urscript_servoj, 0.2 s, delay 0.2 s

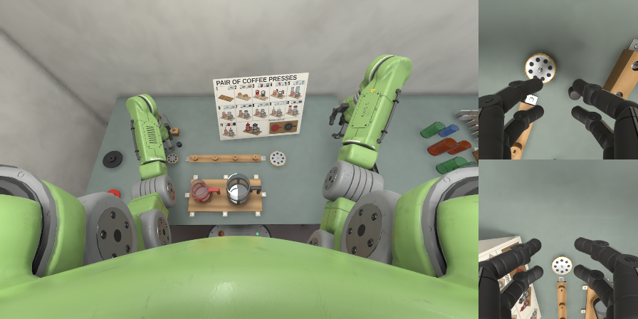R joints 24 -11 86 35 125 142 -79, 483 -374 261, 0 0 -100, -100 0 0, 37, tips 18 -27 146, 18 27 146, -18 27 146, -18 -27 146. L joints 17 5 30 65 137 124 -41, 509 331 99, 0 1 -100, 95 32 1, 33, tips 18 24 147, 18 -26 147, -18 -25 147, -18 25 147. Torso joints 832. Base. Head 0 66. Camera 92 0 856, 41 0 -91, 0 -100 0
servoj([0.4167, -0.1972, 1.4978, 0.6180, 2.1825, 2.4749, -1.3788]) # right
rq_move(180) # right
set_thumb([0.018, -0.027, 0.146]) # right
set_index([0.018, 0.027, 0.146]) # right
set_middle([-0.018, 0.027, 0.146]) # right
set_ring([-0.018, -0.027, 0.146]) # right
servoj([0.3001, 0.0829, 0.5222, 1.1402, 2.3848, 2.1606, -0.7243]) # left
rq_move(188) # left
set_thumb([0.018, 0.024, 0.147]) # left
set_index([0.018, -0.026, 0.147]) # left
set_middle([-0.018, -0.025, 0.147]) # left
set_ring([-0.018, 0.025, 0.147]) # left
set_torso([0.832])
set_base([0.000, 0.000, 0.0000])
set_head([0.0003, 1.1519])

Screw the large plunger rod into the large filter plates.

servoj([0.4173, -0.2006, 1.5005, 0.6195, 2.1823, 2.4757, -1.3800]) # right
set_middle([-0.018, 0.027, 0.147]) # right
servoj([0.2580, 0.2453, 0.6712, 0.9563, 2.2350, 2.3855, -1.1301]) # left
rq_move(221) # left
set_thumb([0.018, 0.015, 0.145]) # left
set_index([0.018, -0.015, 0.145]) # left
set_middle([-0.018, -0.015, 0.145]) # left
set_ring([-0.018, 0.014, 0.145]) # left
set_base([0.000, 0.000, 0.0003])
set_head([0.0007, 1.1504])
